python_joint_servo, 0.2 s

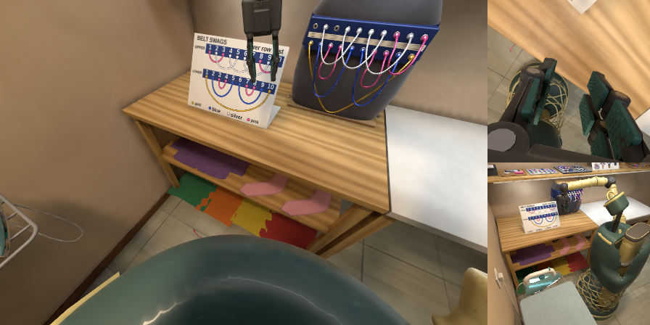R joints 138 19 71 99 -47 -90 63, 603 63 1070, -1 -11 -99, 12 -99 11, 40. Torso joints 413. Head 12 50. Camera 126 16 1257, 63 13 -76, 21 -98 0
arm.servo_j([2.406, 0.324, 1.239, 1.730, -0.828, -1.570, 1.102])
arm.gripper.move(0.040)
torso.move(0.413)
head.move(0.207, 0.871)

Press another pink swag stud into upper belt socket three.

arm.servo_j([2.405, 0.322, 1.239, 1.728, -0.828, -1.570, 1.102])
